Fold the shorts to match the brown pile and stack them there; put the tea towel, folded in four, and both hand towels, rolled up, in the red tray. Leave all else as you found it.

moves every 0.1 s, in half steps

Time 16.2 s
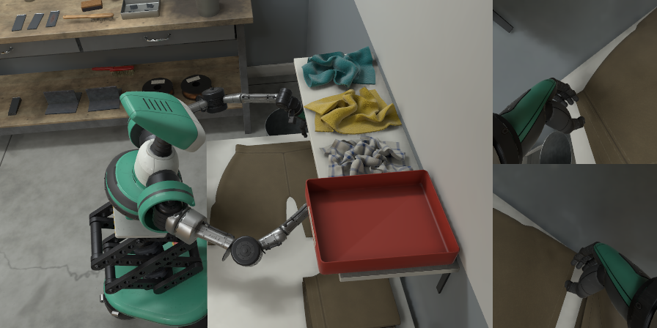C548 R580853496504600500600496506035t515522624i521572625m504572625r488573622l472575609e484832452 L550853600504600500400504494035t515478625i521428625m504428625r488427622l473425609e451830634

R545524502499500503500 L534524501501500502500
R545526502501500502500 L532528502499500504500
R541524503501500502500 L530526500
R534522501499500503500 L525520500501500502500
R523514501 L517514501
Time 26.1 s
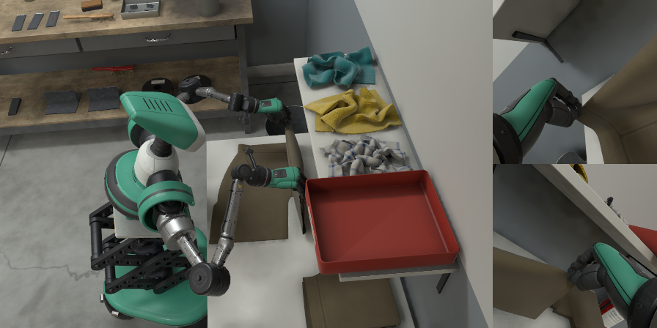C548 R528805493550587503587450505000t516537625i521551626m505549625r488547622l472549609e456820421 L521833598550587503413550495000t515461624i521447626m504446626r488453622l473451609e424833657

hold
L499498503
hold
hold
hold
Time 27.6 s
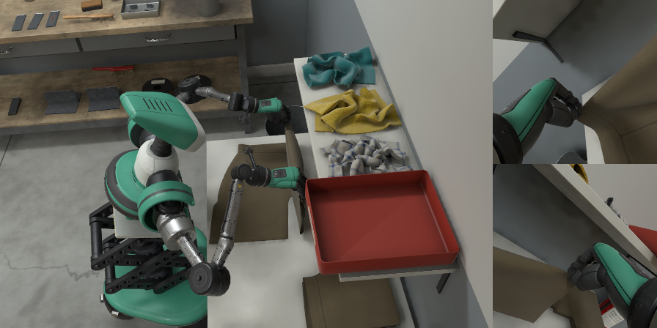C548 R528805493550587503587450505000t516537625i521551626m505549625r488547622l472549609e456820421 L521833599550587503413550495000t515461624i521447626m504446626r488453622l473451609e424833657

hold
hold
hold
hold
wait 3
R500498500
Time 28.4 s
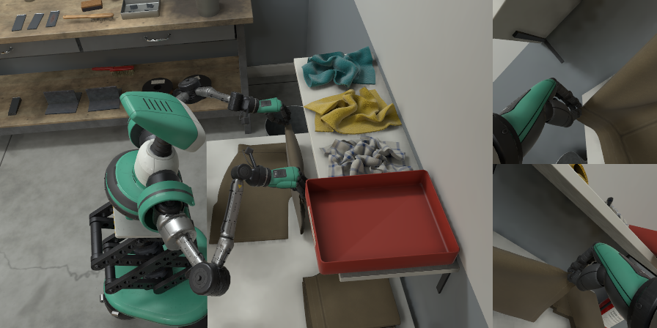C548 R528805493550587503587450505000t516537625i521551626m505549625r488547622l472549609e456820421 L521833599550587503413550495000t515461624i521447626m504446626r488453622l473451609e424833657

R503498501 L501500502
R503498501 L503500501 B498500499
R505498503 L503498503 B497501499
R505498503 L503496503 B496501498
R508498506 L506498506 B496500498
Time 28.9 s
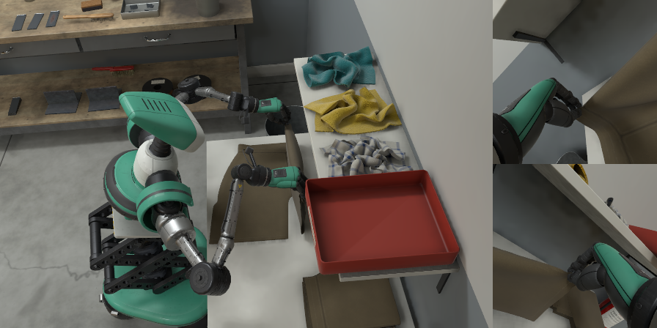C548 R528805493550587503587450505000t516537625i521551626m505549625r488547622l472549609e456820422 L521833599550587503413550495000t515461624i521447626m504446626r488453622l473451609e423833656

R513500506500498500500 L508500506500498500500 B495500498
R515498506 L508498506 B494501497
R513498508 L510498509 B493501496
R514496510499498498500 L510498511499498498500 B492501497
R518500509 L512498511 B491501497
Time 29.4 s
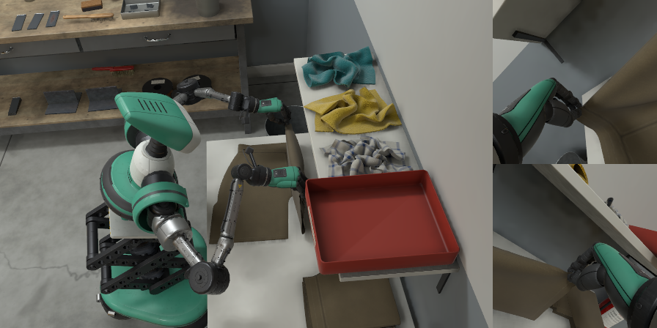C548 R528805493550587503586450505000t516537625i521551626m505549625r488547622l472549609e455822423 L521833599550587503414550495000t515461624i521447626m504446626r488453622l473451609e422834655

R520500510500498500500 L514500510502498499500 B491501495
R523498511 L515500512 B490502495
R525498513500498500500 L516500511500498500500 B489502495
R524498515 L515498514 B489501495
R523498513499498498500 L517496513500498500500e506492498 B488501494
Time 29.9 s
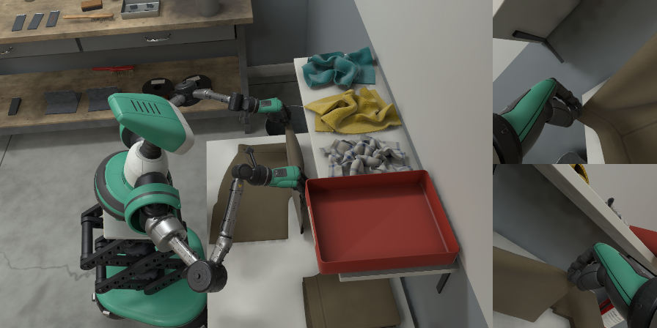C548 R529805493550587503587450505000t516537625i521551626m505549625r488547622l472549609e454823425 L521833599550587503414550495000t515461624i521447626m504446626r488453622l473451609e420834653

R527502512 L522498514500496500500 B487502494
R528498514502498499500 L520498514 B486502494
R530496519502496499500 L519500519500496500500 B486502494
R531498517499496498500 L521500518 B486502493
R533500516 L522498516 B485502493
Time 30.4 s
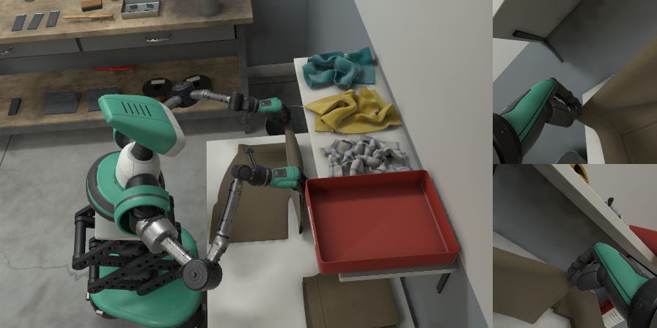C548 R529805493550587503586450505000t516537625i521551626m505549625r488547622l472549609e449824428 L521833599550587503413550494000t515461624i521447626m504446626r488453622l473451609e417833650

R535500518500498500500 L523498518500498500500 B484502493
R534496518500496500500 L523498518502496499500 B484502493
R534496518e520496521 L523498520501496497500 B484502492
R535500518499498498500e517496520 L525500519499496498500 B484502492
R536498519501496497500 L525498519500496500500 B484503492
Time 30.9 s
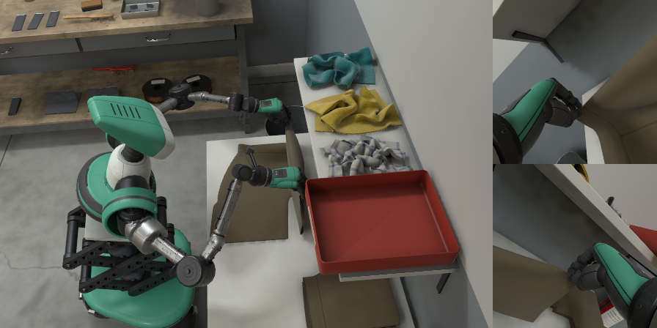C548 R529805493550587503587450505000t516537625i521551626m505549625r488547622l472549609e444824431 L522833599550587503414550495000t515461624i521447626m504446626r488453622l473451609e414833646

R536498519 L525498519 B483503492
R539500521500496500500 L524500521500498500500 B482502492
R538498519 L523498520499496498500 B483502492
R538498519499498498500 L525496519 B483502492
R539500521499496498500 L528500520500496500500 B483502492
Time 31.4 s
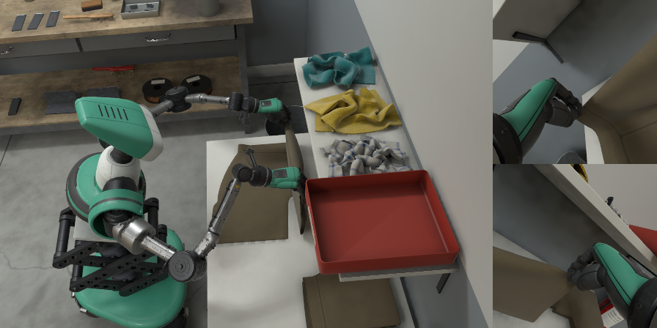C548 R529805492550587503587450505000t516537625i521551626m505549625r488547622l472549609e438824436 L521833599550586503414550495000t515461624i521447626m504446626r488453622l473451609e411833642

R537500521 L526500521500496500500 B482502492
R536496519502498499500 L525498519500496500500 B482503492
R536498519500498500500 L525498519500496500500 B483503492
R536496519499496498500 L526498521 B483502492
R538500519 L526500521502498499500 B483502492
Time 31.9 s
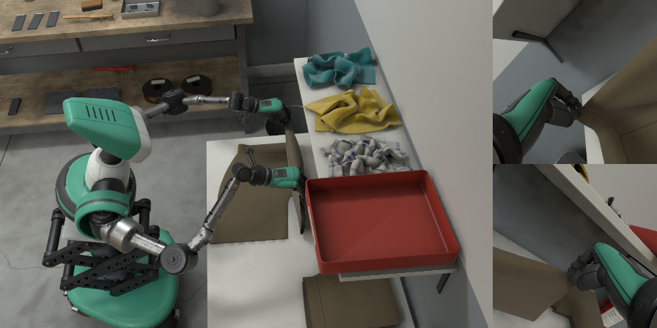C548 R529805493549587503587451506000t516537625i521551626m505549625r488547622l472549609e431822442 L522833599550587503413550495000t515461624i521447626m504446626r488453622l473451609e408832637

R535500518501496497500 L523498518502496499500 B483502493
R534496520 L523496518499496498500e508490493 B484502493
R534498520500498500500 L523500520499496498500 B484502493
R534498518500498500500 L523498520 B484503492
R533500516499496498500e513482525 L523500518500498500500 B485502493
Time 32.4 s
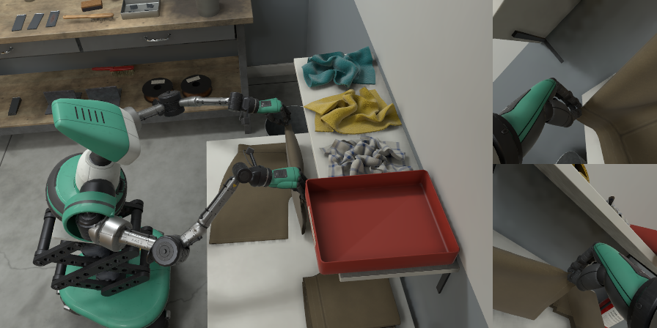C548 R529805493549587503587451505000t516537625i521551626m505549625r488547622l472549609e424820448 L521833599550587503414550495000t515461624i521447626m504446626r488453622l473451609e404831633

R531496517e511484526 L520498516500496500500 B486502493
R530498515 L522500514 B486502493
R530500515500498500500 L522500516500498500500 B486502493
R527498516 L518498517500498500500 B487502494
R525496513499498498500 L517498513500496500500 B487502495
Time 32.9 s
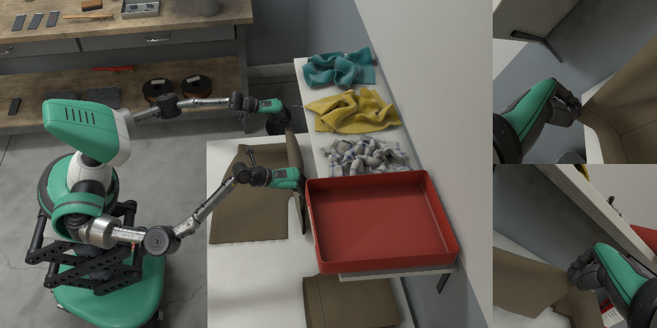C548 R529805493549587503587451505000t516537625i521551626m505549625r488547622l472549609e417816455 L521833599550587503413550495000t515461624i521447626m504446626r488453622l473451609e402829628

R525498513499498498500 L517500513 B488501495
R523498513 L517498513 B489501495
R523498511502498499500 L516498511501498497500 B489501495
R523498511 L515500512 B490501495
R518496511499498498500 L510498511500498500500 B491502496
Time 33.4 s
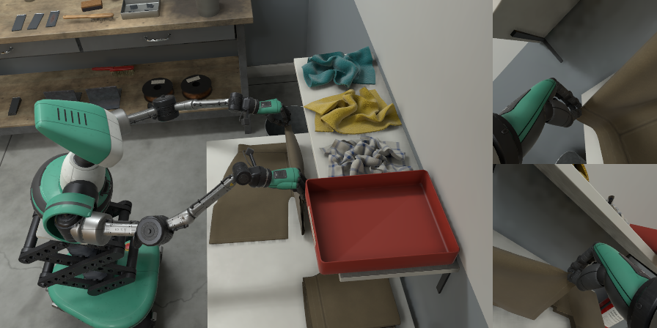C548 R528805493549587504587450505000t516537625i521551626m505549625r488547622l472549609e412812462 L521833599550586503414550495000t515461624i521447626m504446626r488453622l473451609e400829624

R516498509 L511498509500498500500 B492502496
R516500509500498500500 L511500509 B492501496
R515498506 L509498508 B493500497
R512496504 L506498506500498500500 B494500497
R508498506 L506498504 B495501498
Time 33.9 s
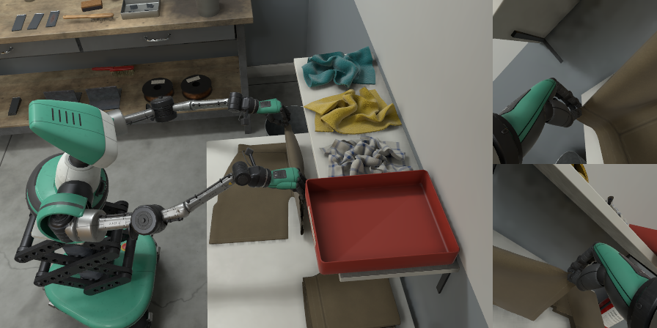C548 R528805492550587503587450505000t516537625i521551626m505549625r488547622l472549609e407807469 L521833599550587503414550495000t515461624i521447626m504446626r488453622l473451609e399827621

R508498504 L506500504 B496501498
R506498504 L504498505 B497501499
R503498503 L503498503
R503498501 B499500499
R502498499
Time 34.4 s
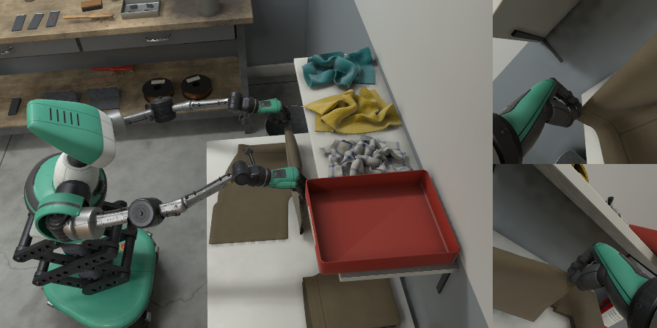C548 R528805493550587503587450505000t516537625i521551626m505549625r488547622l472549609e406805474 L521833599550587503414550495000t515461624i521447626m504446626r488453622l473451609e398827620

hold
hold
hold
hold
R485500499 L489500499
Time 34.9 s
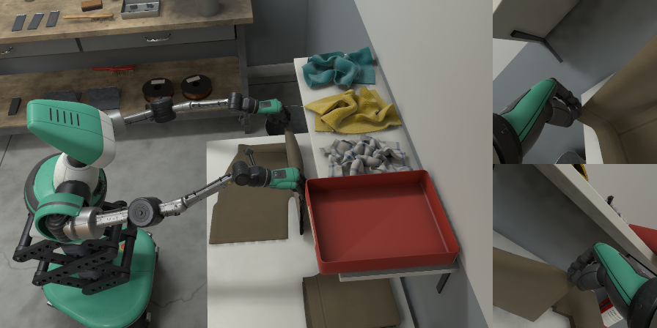C548 R528805493550587503587450505000t516537625i521551626m505549625r488547622l472549609e405805474 L521833599550587503414550495000t515461624i521447626m504446626r488453622l473451609e398827620

R468504498499500498500 L478502499499500498500
R450512496501500497500 L468504498
R436518498501500497500 L461506498501500497500
R430522498 L460508499501500497500
R430524498499498498500 L460510499499500498500
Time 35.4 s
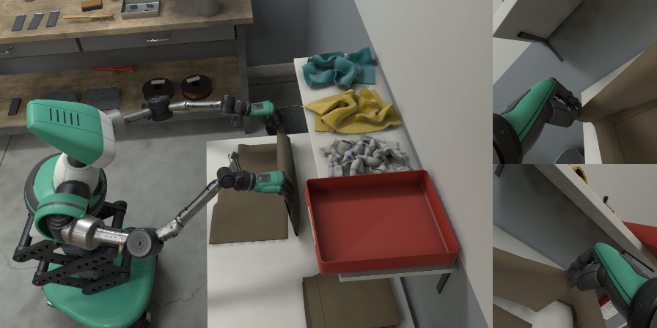C548 R517808492552585503585448504000t516537625i521551626m505549625r488547622l472549609e403820452 L514835598551586504414552495000t515461624i521447626m504446626r488453622l473451609e393831628

R432524500 L461512498499500498500
R434526499502500499500e471532444 L461512498501500497500
R436528498502500499500e469528447 L464512500501500497500
R438530498499500498500e469528451 L464514500499500498500
R441534499e469528458 L466516501499500498500
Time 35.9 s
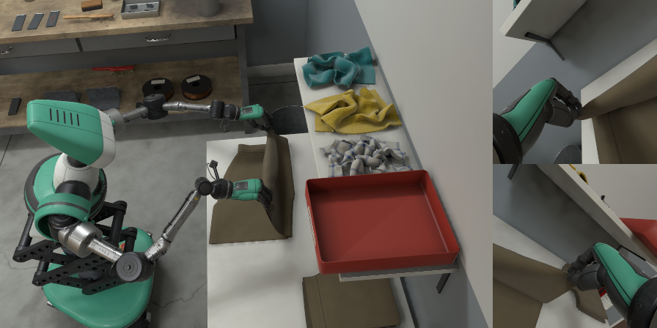C548 R498816491554584503584445505000t516537624i521551626m505549625r488547622l472549609e395829437 L503839598554584504416554495000t515461624i521447626m504446626r488453622l473451609e386836635

R441534501500498500500e468524460 L468516500499500498500
R441536499501498497500 L470516498501500497500
R442542498 L470520498501500497500
R442546498500500500500 L470522500499500498500e475504521
R443550500500500500500 L470524500499500498500
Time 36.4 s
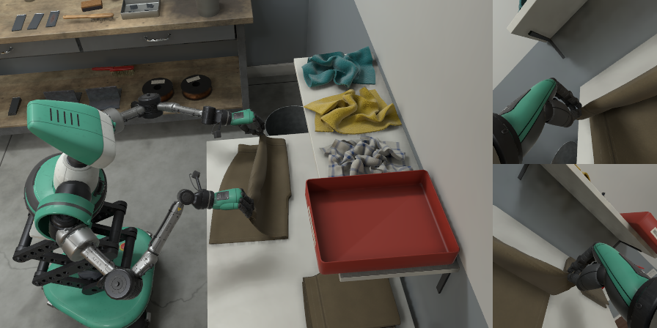C548 R483827491556583503583444505000t516537624i521551626m505549625r488547622l472549609e386836427 L495844597556583504417556495000t515461624i521447626m504446626r488453622l473451609e380838641

R445552500499500498500 L472526499499500498500
R447554499 L474526498499500498500
R449554498500500500500 L475526500501500497500
R453552499501500497500 L475526500501500497500
R458550500e463506477 L477524499
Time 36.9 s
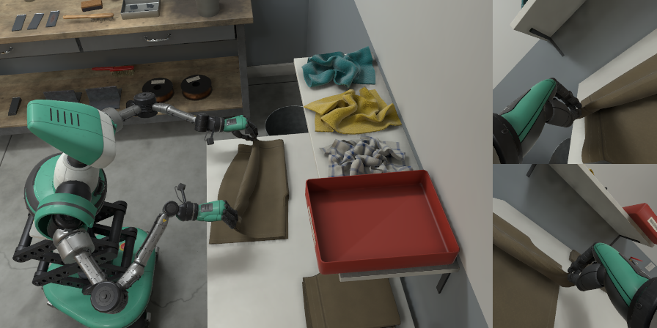C548 R470840491558582503582442505000t516537624i521551626m505549625r488547622l472549609e375842419 L489851597558582504418558495000t515461623i521447626m504446626r488453622l473451609e373841645

R460548501 L481522500499500498500
R466544499499500498500 L481522500
R470542500 L483520499501500496500
R472538499499498498500 L485518501
R475536500 L485518499
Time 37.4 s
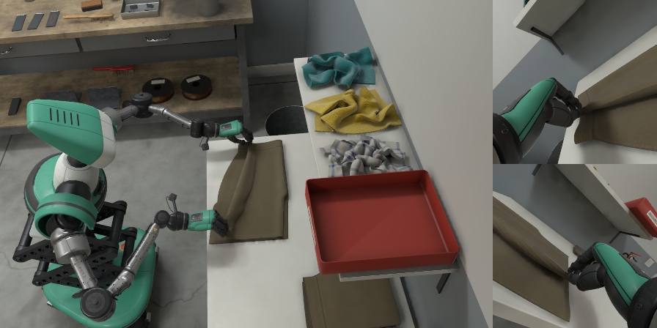C548 R460853490560580504580440505000t516537624i521552626m505549625r488547622l472549609e367843415 L483857596560580504420560495000t515461623i521447626m504446626r488453622l473451609e369842647

R477534499499500498500 L487516498499500498500
R478532499 L489516499
R485526499499500498500m500491495 L492514501501500497500
R492518501 L494510502
R496508499
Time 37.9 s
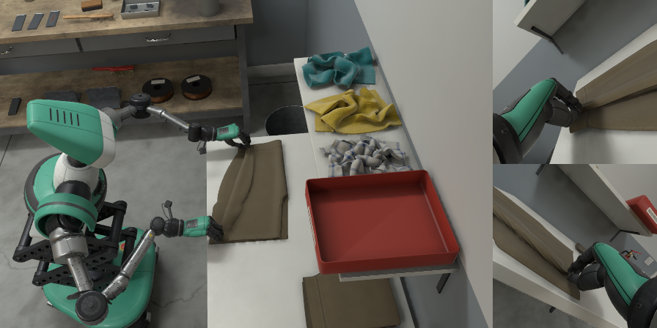C548 R456861490561579503579439505000t516538624i521552626m505549625r488547622l472549609e362845413 L481861596561579504421562495000t515461623i521447626m504446626r488453622l473451609e366844648

R497502499
hold
hold
R506486500 L502494499
R517468501 L506486500498500501500
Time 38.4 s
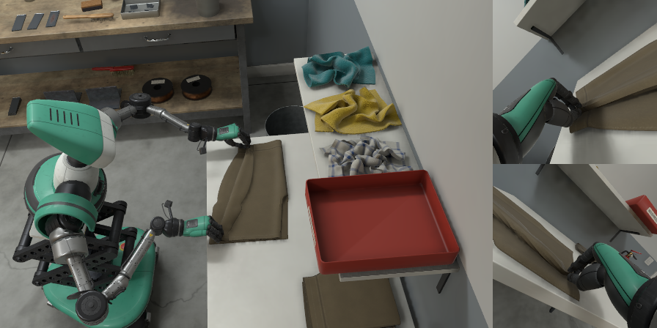C548 R457859490561579503579439505000t516538624i521552626m505549625r488547622l472549609e363845414 L481861596561579504421561495000t515461623i521447626m504446626r488453622l473451609e367844648

R530448500501500502500 L513476502499500503500
R538436500501500504500e536484513 L520470502499500504500
R542428500501500504500e544480517 L523468501499500504500
R547428501499500504500e548482522 L523466501501500504500
R553428501499500504500e549484528 L526464502501500504500
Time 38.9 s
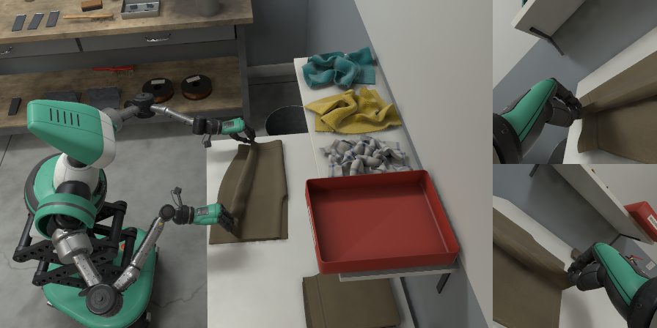C548 R468842491558582504581442505000t516538624i521552626m505549625r488547622l472549609e373842418 L487853597558581504419558495000t515461623i521447626m504446626r488453622l473451609e372842646

R558424502e551480533 L530462502
R561424500501500502500e555478536 L534462501499500503500
R564424502501502502500e555474538 L536464500499500504500
R568430500499502503500 L536466500499500504500
R568434500499500503500 L535464503
